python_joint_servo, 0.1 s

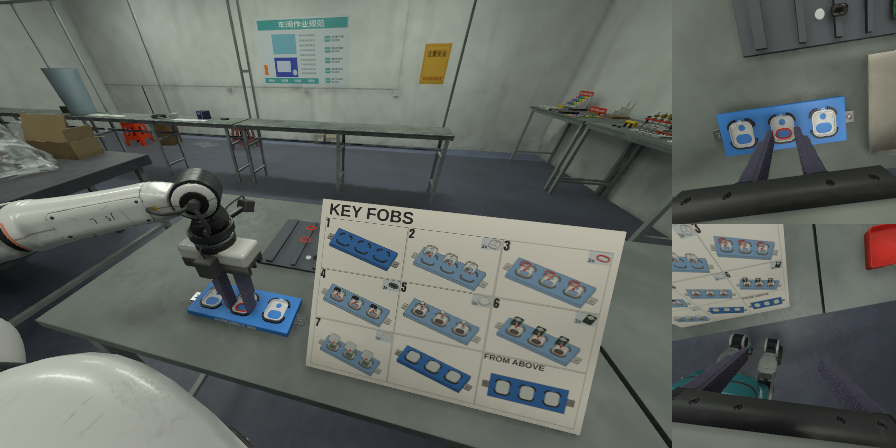R joints 130 51 -88 119 -50 106 -106, 300 -200 1072, 0 0 -100, 0 -100 0, 128. L joints 115 95 -111 134 -89 94 58, 291 377 854, 0 -1 -100, 32 -95 1, 37. Torso joints 276. Base. Camera 145 47 1263, 70 44 -57, 53 -85 0
right.servo_j([2.277, 0.897, -1.528, 2.084, -0.874, 1.845, -1.844])
right.gripper.move(0.128)
left.servo_j([2.000, 1.653, -1.934, 2.330, -1.546, 1.638, 1.014])
left.gripper.move(0.037)
torso.move(0.276)
base.move(0.000, 0.000, 0.000)

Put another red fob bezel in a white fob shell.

left.servo_j([2.006, 1.653, -1.924, 2.330, -1.535, 1.650, 1.014])
